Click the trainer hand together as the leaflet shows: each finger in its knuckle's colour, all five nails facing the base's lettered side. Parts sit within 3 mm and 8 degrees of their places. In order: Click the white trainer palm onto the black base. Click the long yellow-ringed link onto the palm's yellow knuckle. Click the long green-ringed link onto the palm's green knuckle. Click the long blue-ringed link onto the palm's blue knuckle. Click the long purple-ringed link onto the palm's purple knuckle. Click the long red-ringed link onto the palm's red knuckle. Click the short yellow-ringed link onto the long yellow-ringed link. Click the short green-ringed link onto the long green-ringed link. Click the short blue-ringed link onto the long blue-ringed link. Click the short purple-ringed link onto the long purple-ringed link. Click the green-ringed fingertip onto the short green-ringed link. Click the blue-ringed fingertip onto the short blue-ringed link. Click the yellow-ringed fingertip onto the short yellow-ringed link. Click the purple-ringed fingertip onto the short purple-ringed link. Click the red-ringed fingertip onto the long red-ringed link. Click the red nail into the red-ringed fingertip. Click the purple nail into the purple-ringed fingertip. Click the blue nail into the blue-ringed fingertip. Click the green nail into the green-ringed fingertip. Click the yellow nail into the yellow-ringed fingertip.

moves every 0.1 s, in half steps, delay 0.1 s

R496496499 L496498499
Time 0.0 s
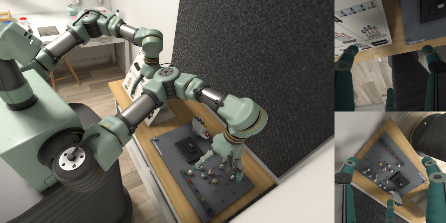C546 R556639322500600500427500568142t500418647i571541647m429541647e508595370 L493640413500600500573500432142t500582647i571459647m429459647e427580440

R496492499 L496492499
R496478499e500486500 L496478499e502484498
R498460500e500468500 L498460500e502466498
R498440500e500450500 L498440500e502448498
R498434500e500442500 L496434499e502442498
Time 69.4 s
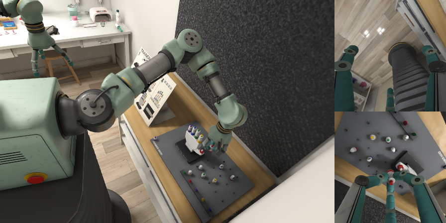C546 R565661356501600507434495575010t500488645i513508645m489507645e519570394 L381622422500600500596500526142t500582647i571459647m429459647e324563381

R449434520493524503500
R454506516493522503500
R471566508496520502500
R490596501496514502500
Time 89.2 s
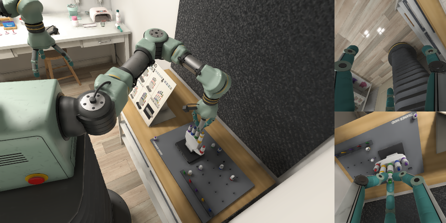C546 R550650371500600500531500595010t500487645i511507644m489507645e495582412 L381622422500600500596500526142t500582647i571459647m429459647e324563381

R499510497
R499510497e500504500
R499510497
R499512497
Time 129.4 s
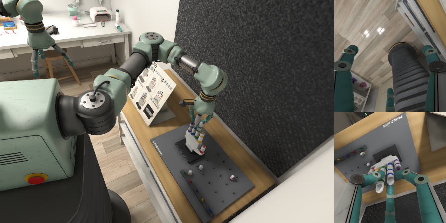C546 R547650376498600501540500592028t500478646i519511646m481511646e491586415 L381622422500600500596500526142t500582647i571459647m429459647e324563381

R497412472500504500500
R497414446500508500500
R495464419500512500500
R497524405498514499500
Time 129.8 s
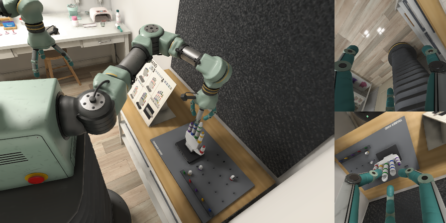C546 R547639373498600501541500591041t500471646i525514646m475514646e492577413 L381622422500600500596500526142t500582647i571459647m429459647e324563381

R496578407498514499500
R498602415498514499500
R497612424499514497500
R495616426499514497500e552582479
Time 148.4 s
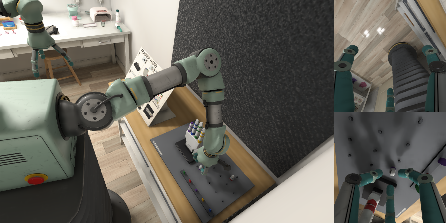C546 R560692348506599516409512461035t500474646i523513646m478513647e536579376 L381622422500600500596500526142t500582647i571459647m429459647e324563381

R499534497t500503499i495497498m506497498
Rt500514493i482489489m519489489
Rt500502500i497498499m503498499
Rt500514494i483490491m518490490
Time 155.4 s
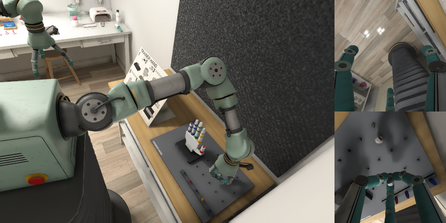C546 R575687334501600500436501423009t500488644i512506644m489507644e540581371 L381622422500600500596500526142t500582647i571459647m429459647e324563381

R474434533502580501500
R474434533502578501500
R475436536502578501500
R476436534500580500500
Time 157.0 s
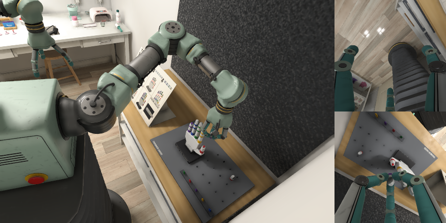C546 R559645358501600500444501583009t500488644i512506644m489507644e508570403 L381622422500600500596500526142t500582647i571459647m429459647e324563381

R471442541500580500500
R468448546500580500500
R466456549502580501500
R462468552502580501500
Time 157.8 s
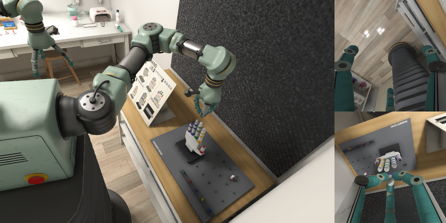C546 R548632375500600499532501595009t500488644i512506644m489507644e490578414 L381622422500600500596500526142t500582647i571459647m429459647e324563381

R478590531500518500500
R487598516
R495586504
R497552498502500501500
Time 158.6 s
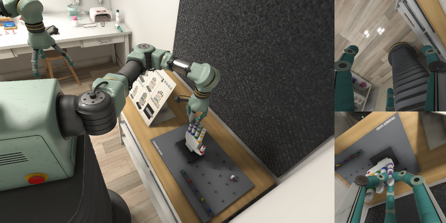C546 R544652382500600500547501588009t500488644i512506644m489507644e485599417 L381622422500600500596500526142t500582647i571459647m429459647e324563381

hold
R499498497
R499500497502500501500
R499502497t500529479i464481467m534479468
R499504497502502501500
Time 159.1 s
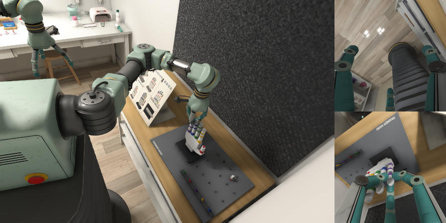C546 R544652382500600500547500588009t500488644i512506644m489507644e485599417 L381622422500600500596500526142t500582647i571459647m429459647e324563381

R499506497
R499508497
R499510497
R499512497
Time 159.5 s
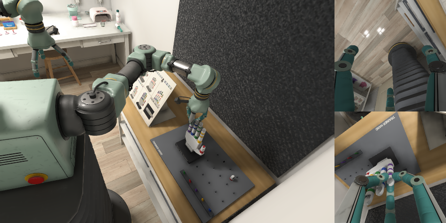C546 R544654382499600500548500588009t500488644i511506644m489507644e485600417 L381622422500600500596500526142t500582647i571459647m429459647e324563381

R499514497
R499516497
R499520497
R499522497
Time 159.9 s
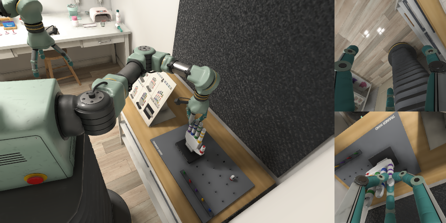C546 R544655382499600500548500588009t500488644i511507644m489507644e485602417 L381622422500600500596500526142t500582647i571459647m429459647e324563381

R499520497
R499498497i465480467m535480467
hold
hold
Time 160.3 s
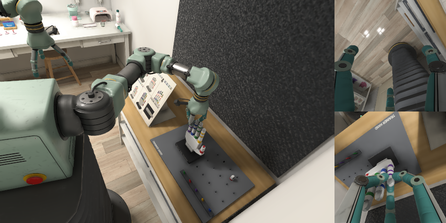C546 R544656382500600501548500588009t500488644i511506644m489507644e485603417 L381622422500600500596500526142t500582647i571459647m429459647e324563381

hold
hold
hold
R498498499t500522486i471484477m528483477
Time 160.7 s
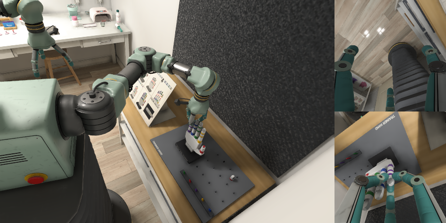C546 R544656382499600500548500588009t500488644i511506644m489507644e485602417 L381622422500600500596500526142t500582647i571459647m429459647e324563381

Rt500508496i489494494m511494494
R498496499t500499500i501500500m499500500
Rt500498500i501501500m499501500
R498496496t500497500i502501500m498502500
R498494496i502501500m498501500
Rt500498500i502501500m498501500
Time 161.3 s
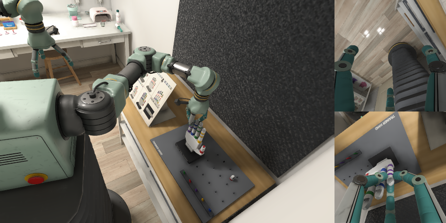C546 R544656382499600500548500588015t500485645i514507645m487508645e485602417 L381622422500600500596500526142t500582647i571459647m429459647e324563381

hold
Rt500498500i502502500m498501500
Rt500496501i503502501m497502501
Ri503502501m496502501
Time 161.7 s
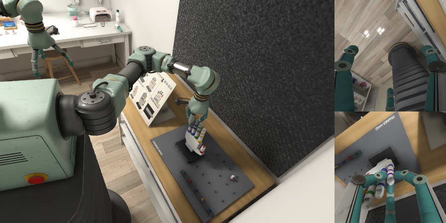C546 R544655382499600500548500588020t500482645i516509645m485509645e485602417 L381622422500600500596500526142t500582647i571459647m429459647e324563381

Rt500496501i503502501
R499482497t500491501i507505501m492504501
R499454497i507504501
R502426497500488500500
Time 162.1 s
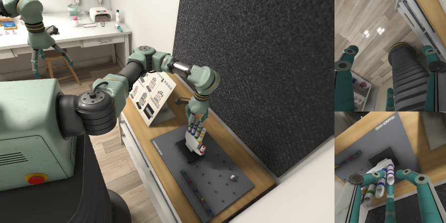C546 R544654382499600500548500588033t500475646i521512646m479512646e485601417 L381622422500600500596500526142t500582647i571459647m429459647e324563381

R505410492500468500500
R516410482500446500500
R533420467500430500500
R549442453500422500500
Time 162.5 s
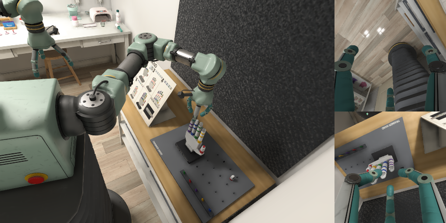C546 R546640380499600500530500595041t500471646i525514647m475514646e486588416 L381622422500600500596500526142t500582647i571459647m429459647e324563381

R563468443500420500500
R568494439500420500500
R569514440501420498500
R566530442501420498500
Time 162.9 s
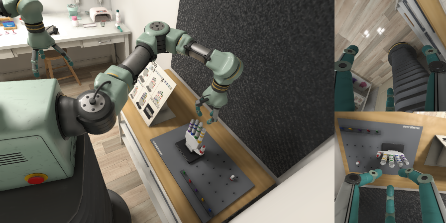C546 R556636371498600500484500599041t500471646i525514647m475514646e497574410 L381622422500600500596500526142t500582647i571459647m429459647e324563381

R562542445501420498500
R558550447501420498500
R555556448501418498500
R553560451501418498500
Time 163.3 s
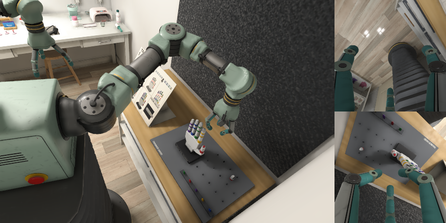C546 R567643363499600500441499581041t500471646i525514647m475514646e510572402 L381622422500600500596500526142t500582647i571459647m429459647e324563381

R553562451499420497500
R552562453499420497500
R552562453499420497500
R552562453501420498500
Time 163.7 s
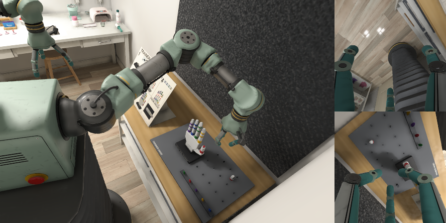C546 R576654355499600500411499545041t500471646i525514647m475514646e521573394 L381622422500600500596500526142t500582647i571459647m429459647e324563381

R552562453501420498500
R552562453500420500500
R552562453500418500500
R551564454501418498500
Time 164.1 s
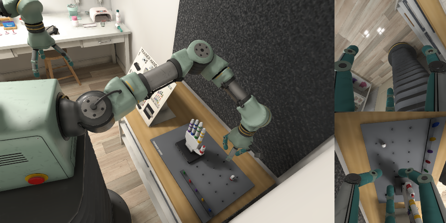C546 R585665347499600499400499499041t500471646i525514647m475514646e531576383 L381622422500600500596500526142t500582647i571459647m429459647e324563381

R547568457501420498500
R542572460501420498500
R537578464501420498500
R530578472501422498500
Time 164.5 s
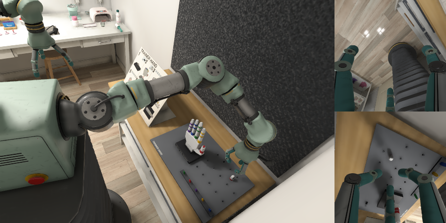C546 R593677340499600499411499454041t500471646i525514647m475514646e540583372 L381622422500600500596500526142t500582647i571459647m429459647e324563381

R520576480501428498500
R510558488501446498500
R503534492501468498500
hold
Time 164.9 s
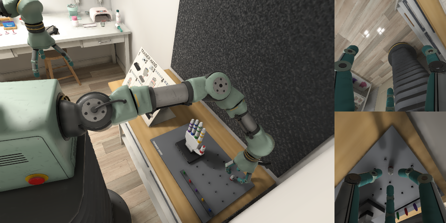C546 R597690337500600500436500423041t500471646i525514647m475514646e545590362 L381622422500600500596500526142t500582647i571459647m429459647e324563381

hold
R498496499500500500500
hold
hold
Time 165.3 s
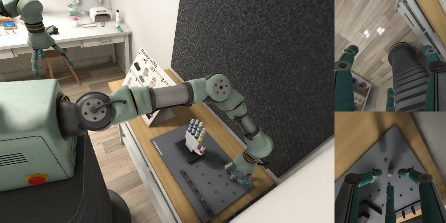C546 R597691337500600500438500421041t500471646i525514647m475514646e545591361 L381622422500600500596500526142t500582647i571459647m429459647e324563381

hold
R496516495t500504500i496498500m503498500
R493534496501498498500t500511500i489494500m510494500
R493548496t500511500m510494500
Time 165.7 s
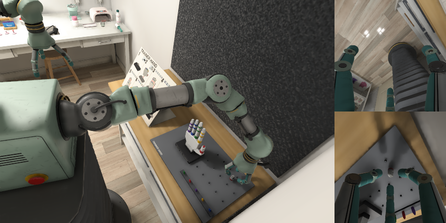C546 R597692337500600500438500421038t500473646i524513647m476513647e545591361 L381622422500600500596500526142t500582647i571459647m429459647e324563381

R497544498t500511500i490494500m511494500
R498530496t500508497i489494495m511494495
Rt500502500i497498500m503499500
Rt500505498i492496496m507496496
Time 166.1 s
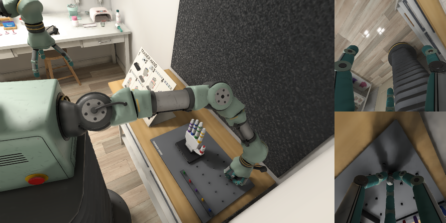C546 R597699337500600500439500421013t500485646i512507646m487507646e547594357 L381622422500600500596500526142t500582647i571459647m429459647e324563381

Rt500515493i481489489m519489489
R498500499t500525484i469482474m531482475
Rt500527482i467481471m532481472
Rt500524485i470483475m530483476
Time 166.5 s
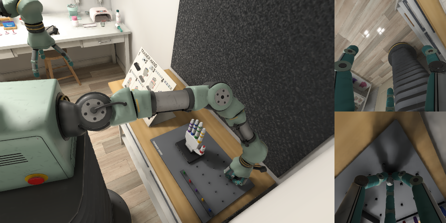C546 R597699337501600500439500421010t500487645i511506646m489507645e547595357 L381622422500600500596500526142t500582647i571459647m429459647e324563381

Rt500522486i471484476m529483477
hold
Ri471484477
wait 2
R497472498500504500500t500528481i465481468m534480469
R493448500500512500500t500529479i464480465m535479466
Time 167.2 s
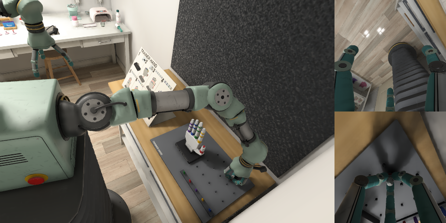C546 R597699337501600500439500421010t500487645i511506645m489507645e547595357 L381622422500600500596500526142t500582647i571459647m429459647e324563381

R481426507500532500500t500527481i465481468m534480469
R465420518500552500500t500522486i471485477m528483477
R452422524500568500500t500520488i472486479m527483479
R445426526500574500500
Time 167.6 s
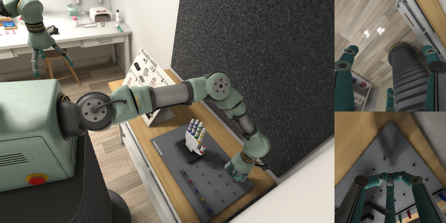C546 R594690338500600500428500431009t500487645i511506645m489507645e544589364 L381622422500600500596500526142t500582647i571459647m429459647e324563381

R442428527500576500500t500522486i471484476m529483476
R442430527500576500500t500525483i468482472m532481472
R443430530501576503500t500528480i465481467m535479467
R443430530501576503500t500529479i464480465m536479465
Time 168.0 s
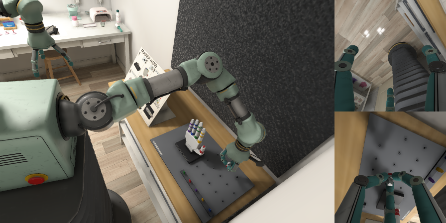C546 R585678343501600500405501468010t500487645i511506645m488507645e537579376 L381622422500600500596500526142t500582647i571459647m429459647e324563381

R440432530501576503500
R438434529500576500500
R436440533500576500500
R432446535500576500500
